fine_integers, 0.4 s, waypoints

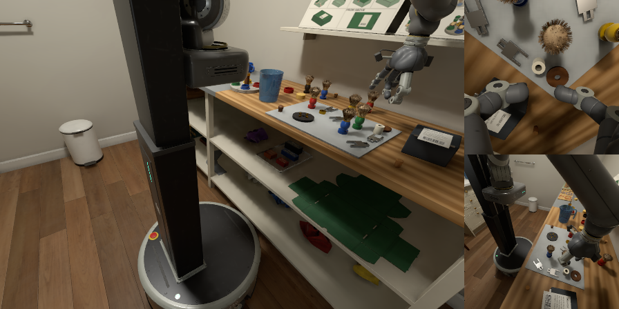R 641 -296 988, -1 1 -100, 75 66 0, 32, tips 0 -29 158, 30 125 157, 0 27 160, -30 123 159. Base. Camera -251 -608 1226, 47 69 -55, 84 -55 3
64060,-29578,98807,-12954,-28524,-87,3204,0,-2872,15824,3034,12468,15673,0,2662,16010,-3034,12256,15895,0,0,0

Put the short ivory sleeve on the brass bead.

64188,-30284,91515,-13234,-28470,10,3199,0,-2875,15855,3034,12504,15637,0,2618,16043,-3034,12573,15582,4,0,-6
